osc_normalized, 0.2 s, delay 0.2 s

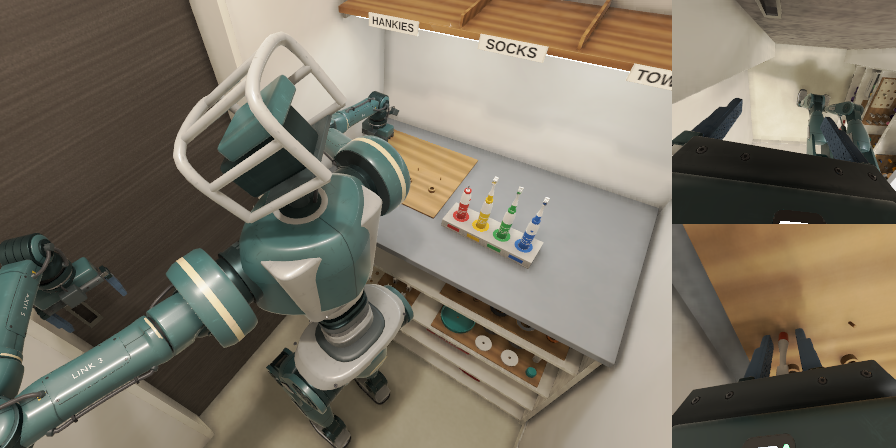R 385 -604 27, 1 1 -100, -99 -14 -1, 32. L 311 402 250, 0 0 -100, 0 -100 0, 110. Base. Camera -375 241 943, 51 -40 -76, -69 -72 -9

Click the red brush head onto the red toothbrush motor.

[0.000, 0.000, 0.000, 0.000, 0.000, 0.000, 0.41, 0.000, 0.000, 0.000, 0.000, 0.000, 0.000, -1.00, 0.000, 0.000, 0.000]
